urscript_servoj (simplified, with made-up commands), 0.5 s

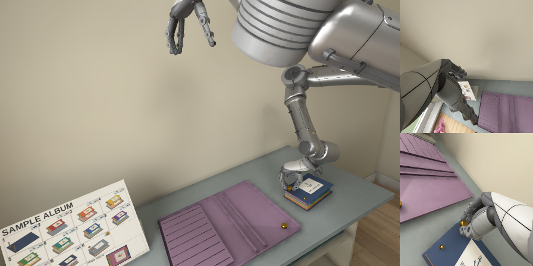R joints 84 38 -116 125 -152 81 -45, 465 -151 67, 6 -3 -100, 99 -16 6, 14, tips 16 35 134, 25 65 135, 6 66 135, -11 47 60. L joints 113 43 -58 79 80 -101 59, 691 75 706, 0 0 -100, -100 0 0, 104, tips 9 10 133, 25 -112 135, 6 -113 135, -11 -113 131. Torso joints 810. Base. Camera 379 609 690, 51 -77 -38, -86 -48 -18
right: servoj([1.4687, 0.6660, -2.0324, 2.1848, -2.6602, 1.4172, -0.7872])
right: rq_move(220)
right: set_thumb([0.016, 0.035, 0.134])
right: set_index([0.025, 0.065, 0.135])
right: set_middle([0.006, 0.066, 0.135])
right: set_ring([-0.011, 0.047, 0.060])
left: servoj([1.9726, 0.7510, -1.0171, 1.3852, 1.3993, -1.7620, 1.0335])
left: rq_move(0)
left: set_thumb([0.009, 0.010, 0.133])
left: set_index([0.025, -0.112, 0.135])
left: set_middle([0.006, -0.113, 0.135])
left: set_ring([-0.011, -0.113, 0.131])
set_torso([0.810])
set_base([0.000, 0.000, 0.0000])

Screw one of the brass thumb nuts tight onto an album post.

right: servoj([1.4610, 0.6613, -2.0341, 2.1769, -2.6672, 1.4164, -0.7860])
right: rq_move(255)
right: set_thumb([0.013, 0.048, 0.130])
right: set_index([0.025, 0.059, 0.133])
right: set_middle([0.006, 0.059, 0.132])
left: servoj([1.9722, 0.7502, -1.0175, 1.3828, 1.3988, -1.7611, 1.0319])
set_base([0.000, 0.000, -0.0003])
